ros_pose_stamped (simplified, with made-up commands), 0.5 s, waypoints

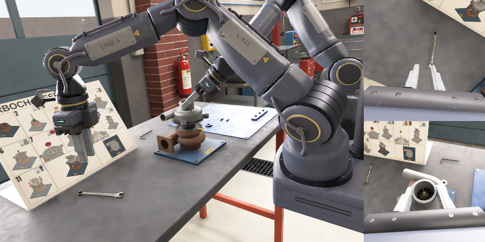R 478 97 171, 69 32 -65, 41 -91 0, 49. L 509 480 138, 0 -1 -100, 43 -90 1, 22. Base. Camera -55 775 394, 61 -73 -32, -78 -61 -10
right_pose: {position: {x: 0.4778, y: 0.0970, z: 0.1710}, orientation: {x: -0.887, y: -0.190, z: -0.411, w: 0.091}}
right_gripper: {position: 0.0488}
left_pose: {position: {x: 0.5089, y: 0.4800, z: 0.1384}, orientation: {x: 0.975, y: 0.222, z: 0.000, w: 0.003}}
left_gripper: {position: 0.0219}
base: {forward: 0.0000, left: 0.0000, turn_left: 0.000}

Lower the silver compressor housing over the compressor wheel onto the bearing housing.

right_pose: {position: {x: 0.4784, y: 0.0975, z: 0.1695}, orientation: {x: -0.886, y: -0.193, z: -0.411, w: 0.092}}
right_gripper: {position: 0.0658}
left_pose: {position: {x: 0.5088, y: 0.4800, z: 0.1385}, orientation: {x: 0.975, y: 0.222, z: 0.000, w: 0.003}}
base: {forward: 0.0000, left: -0.0001, turn_left: 0.000}
